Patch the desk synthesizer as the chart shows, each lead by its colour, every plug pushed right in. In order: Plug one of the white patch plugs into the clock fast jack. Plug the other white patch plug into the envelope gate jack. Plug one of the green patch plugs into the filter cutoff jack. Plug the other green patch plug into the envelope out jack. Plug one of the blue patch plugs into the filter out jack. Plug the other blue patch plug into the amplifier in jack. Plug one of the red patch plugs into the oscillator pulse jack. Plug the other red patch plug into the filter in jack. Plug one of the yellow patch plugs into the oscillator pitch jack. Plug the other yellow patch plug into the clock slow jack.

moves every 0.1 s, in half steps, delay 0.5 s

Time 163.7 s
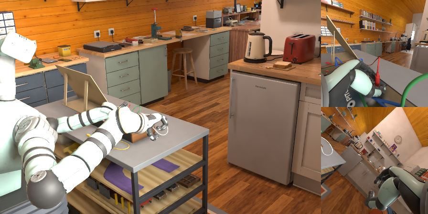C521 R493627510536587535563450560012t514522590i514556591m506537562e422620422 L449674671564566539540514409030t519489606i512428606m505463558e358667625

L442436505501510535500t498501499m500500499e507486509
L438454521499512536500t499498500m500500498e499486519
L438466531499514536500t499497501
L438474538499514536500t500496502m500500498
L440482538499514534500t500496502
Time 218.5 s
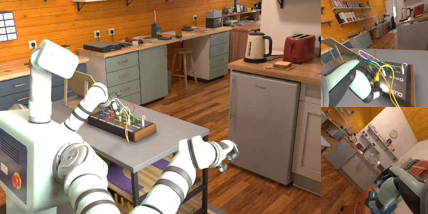C521 R540627457536587535562450560012t514522590i514556591m506537562e470620369 L444657631548587508516500401003t515473590i515453592m506462553e373668586

L529534520510486476500
L532516523507490483500
L527504519504494491500
L518498514
L508498507t502487493i503512492
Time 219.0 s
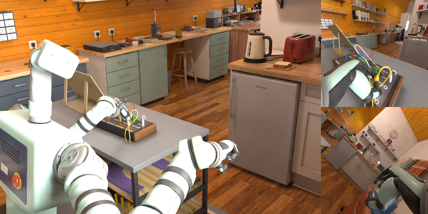C521 R540627457536587535562450560012t514522590i514556591m506537562e470620369 L456664632568569524533500406002t514472590i516453592m506462553e373673581

Lt501492496i502508496m500500499
Lt501494497i502507497
hold
Li500507496
hold
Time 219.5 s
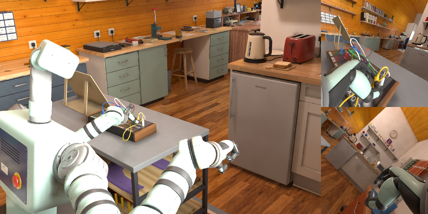C521 R540627457536587535562450560012t514522590i514556591m506537562e470620369 L465669637574558533540500409002t515472590i515453592m506462553e377674580

hold
Lt500492497i501508496
hold
L497498501
L499504504
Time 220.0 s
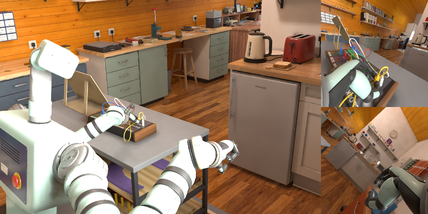C521 R540627457536587535562450560012t514522590i514556591m506537562e470620369 L465669638574558533540500409002t515472590i517453592m506462552e377674580

L498508506
L499506504
L498504499
L498504499
L497506501502500501500
